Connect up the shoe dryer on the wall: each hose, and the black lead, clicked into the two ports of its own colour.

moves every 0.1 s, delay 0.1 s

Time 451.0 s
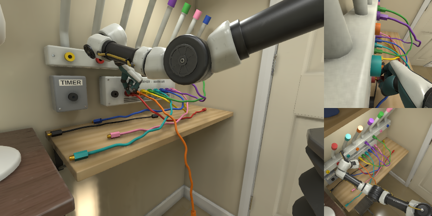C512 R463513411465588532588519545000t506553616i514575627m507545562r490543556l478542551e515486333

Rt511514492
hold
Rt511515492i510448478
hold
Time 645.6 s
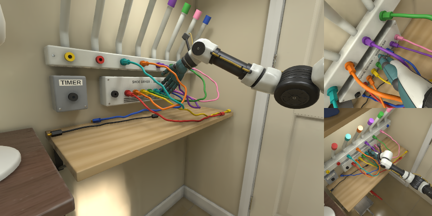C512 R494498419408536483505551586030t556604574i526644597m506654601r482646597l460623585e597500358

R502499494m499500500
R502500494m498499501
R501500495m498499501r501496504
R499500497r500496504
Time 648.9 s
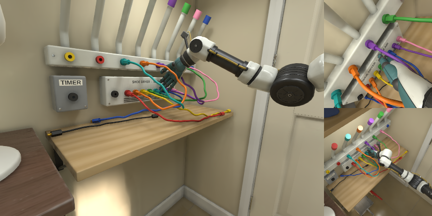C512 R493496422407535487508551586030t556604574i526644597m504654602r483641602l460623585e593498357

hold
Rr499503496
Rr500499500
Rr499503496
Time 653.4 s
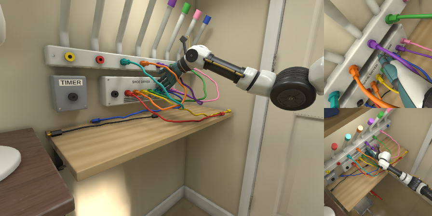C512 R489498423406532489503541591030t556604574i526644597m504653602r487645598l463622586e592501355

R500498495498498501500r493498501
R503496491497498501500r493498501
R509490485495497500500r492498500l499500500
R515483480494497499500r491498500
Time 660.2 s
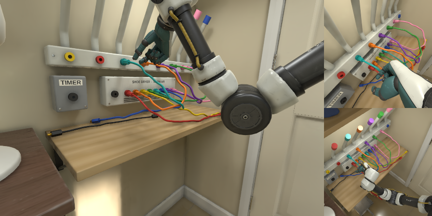C512 R473482382425565510535526590012t515528624i515565625m507544575r490540566l479539560e541511335

B533495508
B525496506
R503497499 B516498504
hold
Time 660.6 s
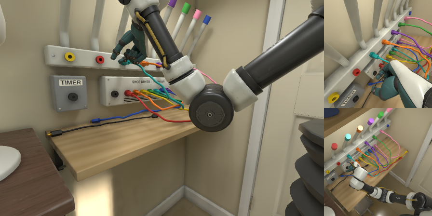C512 R461482383425565509533526591012t515528624i515565625m507544575r490540566l479539560e529511338

hold
hold
hold
hold
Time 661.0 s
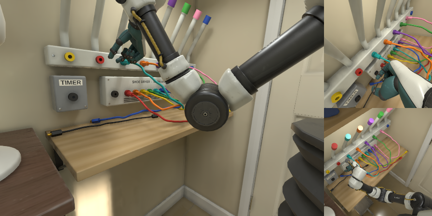C512 R462481382424565509533526591012t515528624i515565625m507544575r490540566l479539560e529511338

hold
hold
hold
R500503499
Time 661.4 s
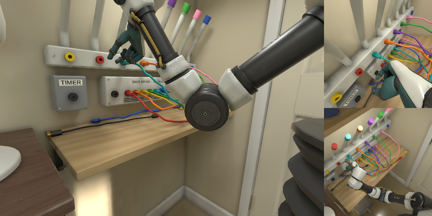C512 R461482383425565509533526591012t515528624i515565625m507544575r490540566l479539560e528511338

R499510500
R496523502
R494533503501501499500
R491544504501502498500
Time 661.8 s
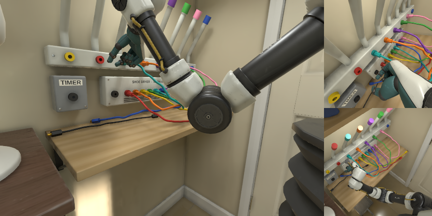C512 R459489384425565509533525591012t515528624i515565625m507544575r490540566l479539560e532515338

R490549504502502497500
R489552504502502497500
R490553505502503497500
R490552505502503497500
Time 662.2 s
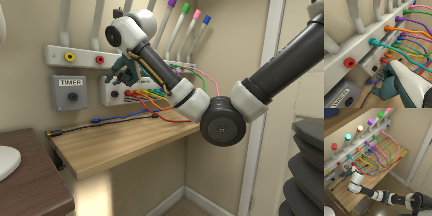C512 R456506386428568512536522590012t515528624i515565625m507544575r490540566l479539560e539521333

R490551505502503497500
R491547504
R492540504501501499500
R495529504
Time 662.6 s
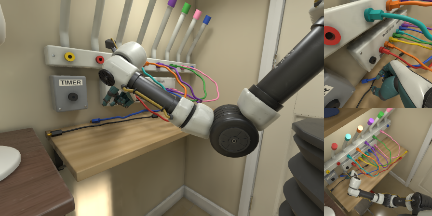C512 R452525388430570516540520590012t515528624i515565625m507544575r490540566l479539560e542524330

R497517502
R499508501
hold
hold
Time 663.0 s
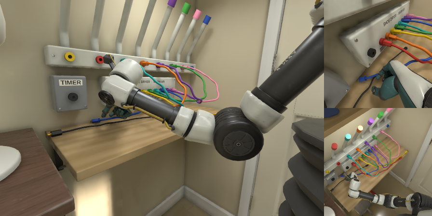C512 R451533389431570516540519590012t515528624i515565625m507544575r490540566l479539560e543525330

hold
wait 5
R497502503
R493507508
R485511515500501499500
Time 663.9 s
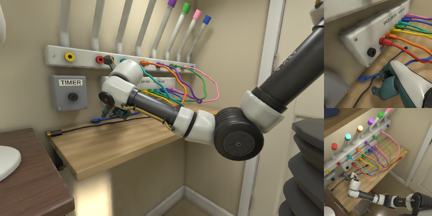C512 R450534391431570516540519590012t515528624i515565625m507544575r490540566l479539560e542524331

R480512519
R481511518
R488509512
R500506501i500501501
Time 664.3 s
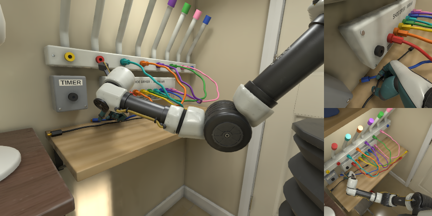C512 R443539397432571517541519589012t515528624i515565625m507544575r490540566l479539560e536520333

R510504490
R520503481
R525500476i499501500
R528498473
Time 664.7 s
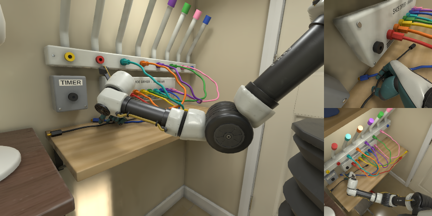C512 R447540393431571517541519589012t515528624i515566626m507544575r490540566l479539560e542524331

R527497473
R524493477
R519488482500499500500
R510483490501494500500
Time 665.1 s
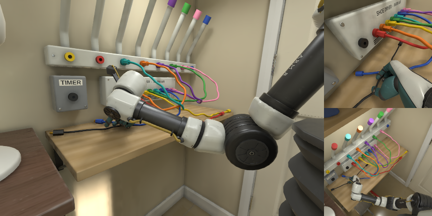C512 R456539384431571517541519589012t515528624i515566626m507544575r490540566l479539560e550529326

R503483497502489499500
R498486502504483499500
R497491504505480499500
R497494504505478500500
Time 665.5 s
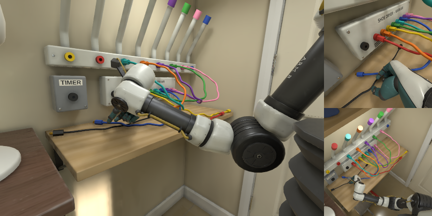C512 R457534383430571507524515596012t515528624i515566626m507544575r490540566l479539560e554530330

R497493504505478500500
R497494504504478499500
R496494504505478499500
R496494504505480499500
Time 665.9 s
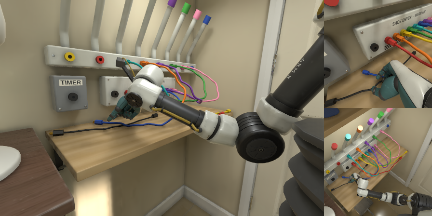C512 R456533385431572491496509600012t515528624i515566626m507544575r490540566l479539560e560528340

R497494503504482500500
R498495502503486500500
R499497501502490500500
hold
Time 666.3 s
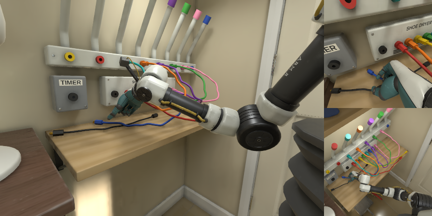C512 R455532385434573482478505597012t515528624i515566626m507544575r490540566l479539560e564525347

hold
hold
R500498499500502500500
R498498500500504499500
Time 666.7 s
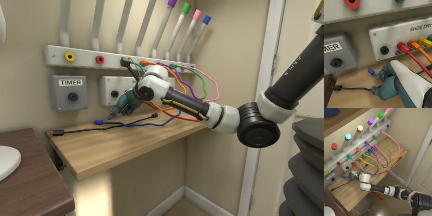C512 R455532385435573480476504597012t515528624i515566626m507544575r490540566l479539560e564525347

R496498500500508499500
R494497500500512499500
R493497500500515499500
R492498501500516498500
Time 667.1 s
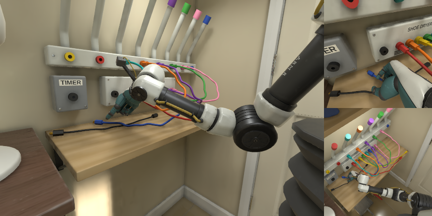C512 R452532386434574491492505600012t515528624i515566626m507544575r490540566l479539560e558526341

R492498502500517498500
R492498501500517498500
R492498501500517499500
R491498501500517499500
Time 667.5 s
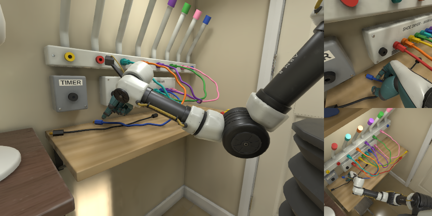C512 R449532388435576503510505599012t515528624i515566626m507544575r490540566l479539560e547526334

R491498501500517499500
R492497501500517498500
R492497501500516498500
R492497501501515498500
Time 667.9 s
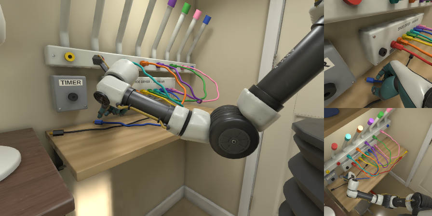C512 R446532389438577516532505595012t515528624i515566626m507544575r490540566l479539560e537522328

R494498500501511499500
R497498500500507499500
R499498500500504500500
hold
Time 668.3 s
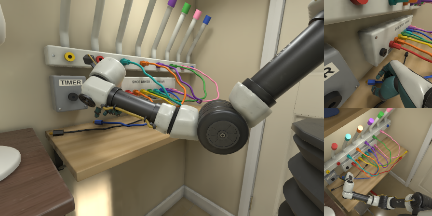C512 R444532390442578523542504591012t515528624i515566626m507544575r490540566l479539560e532519327

hold
hold
R498500502501500499500
R496503505502501499500
R491509510504502498500
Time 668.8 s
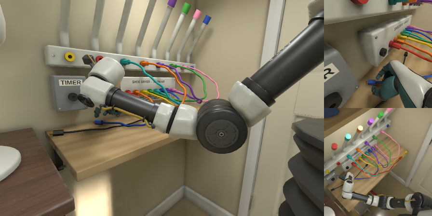C512 R444532391442578524543504590012t515528624i515566626m507544575r490540566l479539560e531518327

R490513511505502498500
R491514509
R496511503
R499505495501500500500
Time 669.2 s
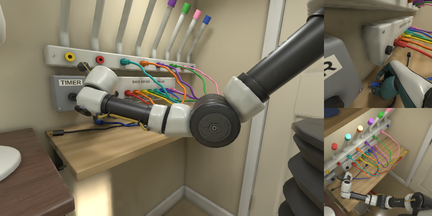C512 R440537395444578529545498590012t515528624i515566626m507544575r490540566l479539560e528516327

R499501488
R498499483
R498498484
R499498489
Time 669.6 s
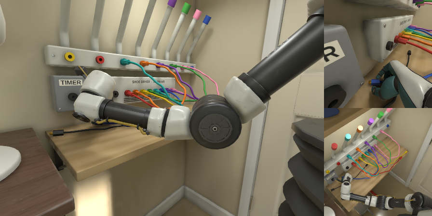C512 R439539391445578530545498589012t515528624i515566626m507544575r490540566l479539560e528517324

R500498494
hold
Ri500500499
hold
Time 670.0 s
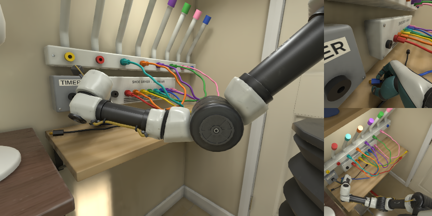C512 R439538389445578530545498589012t515528624i515567626m507544575r490540566l479539560e528517323

hold
hold
R501498500499498501500t500504499i500498500m500500499
R502498501499496501500t501510497i501492498m500500497r500500498l500500498
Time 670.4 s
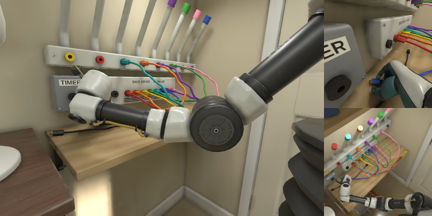C512 R439538389444578529544498590012t515528624i515567625m507544575r490540566l479539560e528517323

R502497503498494501500t502517495i503484496r500500497
R502497503498492501500t502518494i503482494m500500497r500500497l501500497
R502495505497490501500t499491502i499506502m500500502r500500502l500500501
R503496505497489501500t498485504i497512504r500500502
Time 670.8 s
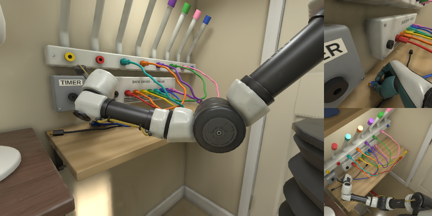C512 R439538390441578523537501593000t517542620i517554622m507544571r490540563l479539557e531519326

R503499505497490501500t499486504i498512504l500500502
R502503503498492501500i499504500r500500501
R501507501t500499500
R501508500t500501500
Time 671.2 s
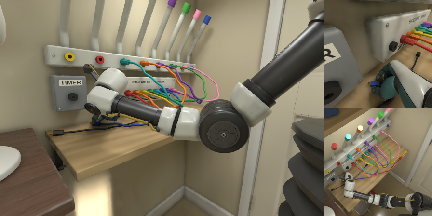C512 R440539391438578513525504597013t515527625i515566625m507544574r490540566l479539559e535520329

R501505500
R501502499
hold
Ri500500501
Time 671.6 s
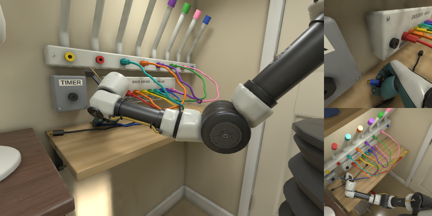C512 R440541391438578513525504597012t515528625i515566625m507544574r490540566l479539559e535521329

hold
Rl500500501
R500500499
Rt500506500i501494500
R499500499
R498500499t500506500i501493500
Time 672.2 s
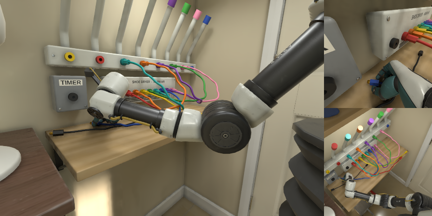C512 R440541392439578513525504597007t515531625i516563626m507544574r490540566l479539560e535520329

Rt500505499i500495499
Rt501511497i501489497m500500498r500500498l500500498
Rt501516495i502484495m500500497r500500497
Rt502517495i503483495m500500497l501500497
